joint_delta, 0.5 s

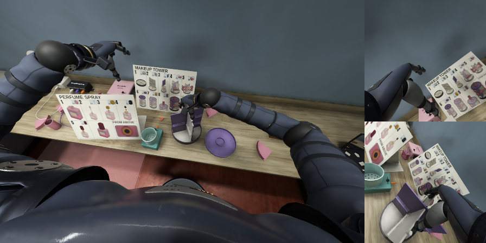R joints 58 23 -77 104 42 -65 35, 493 45 224, -1 0 -100, 71 70 0, 89, tips 21 -5 125, 24 100 125, 4 98 125, -10 41 66, -22 39 60. L joints 21 73 -8 128 48 -60 40, 529 330 442, 42 -4 -91, -90 8 -42, 96, tips 15 12 123, 24 -105 124, 6 -106 125, -10 -40 66, -21 -39 60. Torso joints 834. Base. Head 9 59. Camera 118 11 749, 51 8 -86, 16 -99 0

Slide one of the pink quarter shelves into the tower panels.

R557502537533578447476504t495498499i500500500m501502500r500500500l500500500 L501500499500500499500500t500500500i500500500m500500500r499500500l501500500 B500500500
